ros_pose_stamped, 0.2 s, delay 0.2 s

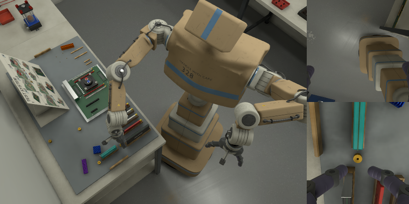R 492 -229 74, 0 0 -100, -35 -94 0, 29, tips 0 -23 146, 0 22 146. L 369 256 360, 0 0 -100, 0 -100 0, 126, tips 0 75 146, 0 -74 147. Base. Camera 773 171 1388, -39 -25 -88, -53 85 0
right_pose: {position: {x: 0.4923, y: -0.2286, z: 0.0741}, orientation: {x: 0.984, y: -0.178, z: -0.001, w: 0.000}}
right_gripper: {position: 0.0290}
right_thumb: {thumb_x: 0.0000, thumb_y: -0.0233, thumb_z: 0.1459}
right_index: {index_x: 0.0000, index_y: 0.0223, index_z: 0.1461}
left_pose: {position: {x: 0.3691, y: 0.2556, z: 0.3600}, orientation: {x: -1.000, y: 0.001, z: 0.001, w: 0.000}}
left_gripper: {position: 0.1261}
left_thumb: {thumb_x: 0.0000, thumb_y: 0.0746, thumb_z: 0.1460}
left_index: {index_x: 0.0000, index_y: -0.0740, index_z: 0.1466}
base: {forward: 0.0000, left: 0.0000, turn_left: 0.000}

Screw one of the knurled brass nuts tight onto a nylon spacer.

right_pose: {position: {x: 0.4932, y: -0.2289, z: 0.0457}, orientation: {x: 0.984, y: -0.178, z: -0.001, w: 0.000}}
right_gripper: {position: 0.0286}
right_thumb: {thumb_x: 0.0000, thumb_y: -0.0225, thumb_z: 0.1459}
right_index: {index_x: 0.0000, index_y: 0.0219, index_z: 0.1461}
left_pose: {position: {x: 0.3691, y: 0.2557, z: 0.3600}, orientation: {x: -1.000, y: 0.000, z: 0.001, w: 0.000}}
base: {forward: 0.0003, left: 0.0001, turn_left: 0.000}
